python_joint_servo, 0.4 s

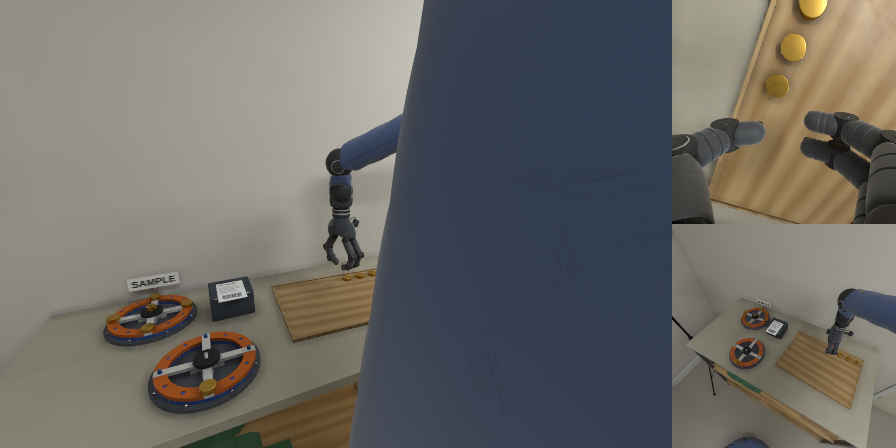R joints 101 33 -125 81 -63 14 -51, 884 -307 73, -1 0 -100, -99 -16 1, 36, tips 0 -30 158, 15 29 160, -15 28 160. Torso joints 817. Base. Camera 64 229 491, 82 -51 -26, -53 -85 -1
arm.servo_j([1.766, 0.578, -2.186, 1.415, -1.095, 0.241, -0.892])
arm.gripper.move(0.036)
arm.move_thumb(0.000, -0.030, 0.158)
arm.move_index(0.015, 0.029, 0.160)
arm.move_middle(-0.015, 0.028, 0.160)
torso.move(0.817)
base.move(0.000, 0.000, 0.000)

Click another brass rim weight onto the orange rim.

arm.servo_j([1.691, 0.591, -2.143, 1.317, -1.108, 0.210, -0.978])
torso.move(0.820)
base.move(0.000, 0.000, -0.001)
